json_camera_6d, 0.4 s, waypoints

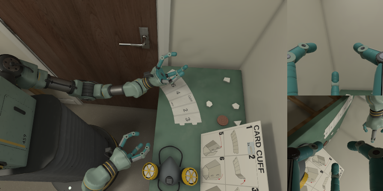R -11 200 818, 72 -49 49, 12 -61 -79, 58, tips 0 -37 147, 32 19 147, -32 19 147. L 152 -127 803, 77 -39 -51, -2 78 -63, 84, tips 0 50 147, 43 -25 146, -43 -25 146. Base. Camera 927, -9 -42 -90
{"right": {"position": [-0.011, 0.200, 0.818], "rotation": [-0.684, -0.622, 0.380, 0.116, -0.608, -0.786], "gripper": 0.058, "thumb": [0.000, -0.037, 0.147], "index": [0.032, 0.019, 0.147], "middle": [-0.032, 0.019, 0.147]}, "left": {"position": [0.152, -0.127, 0.803], "rotation": [-0.636, -0.497, -0.590, -0.024, 0.778, -0.628], "gripper": 0.084, "thumb": [0.000, 0.050, 0.147], "index": [0.043, -0.025, 0.146], "middle": [-0.043, -0.025, 0.146]}, "base": [0.000, 0.000, 0.000]}

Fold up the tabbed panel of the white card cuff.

{"right": {"position": [-0.009, 0.197, 0.822], "rotation": [-0.623, -0.544, 0.562, 0.035, -0.737, -0.675], "gripper": 0.057, "thumb": [0.000, -0.037, 0.147], "index": [0.032, 0.018, 0.147], "middle": [-0.032, 0.018, 0.147]}, "left": {"position": [0.167, -0.101, 0.813], "rotation": [-0.385, -0.139, -0.912, 0.037, 0.986, -0.165], "gripper": 0.085, "thumb": [0.000, 0.050, 0.147], "index": [0.043, -0.025, 0.146], "middle": [-0.044, -0.025, 0.146]}, "base": [0.000, 0.000, 0.000]}
